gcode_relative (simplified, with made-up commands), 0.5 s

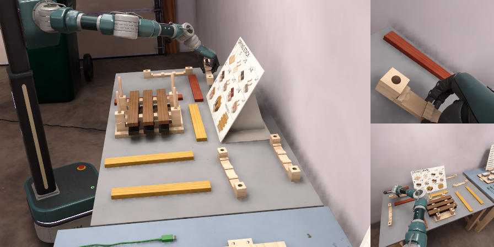R 710 -356 56, 1 0 -100, 91 -42 1, 22, tips 15 29 124, 24 66 125, 6 66 125, -10 40 60, -21 40 55. Base. Camera -264 -2096 796, 39 80 -46, 89 -45 -5

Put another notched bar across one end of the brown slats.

G91 G1 X-59.4 Y-47.2 Z85.6 A0.1 B0.0 C-16.0 S7.1
M100 (thumb) -0.8 -1.3 0.6
M100 (ring) 0.0 0.5 -1.3
M100 (little) -1.2 1.2 -3.3
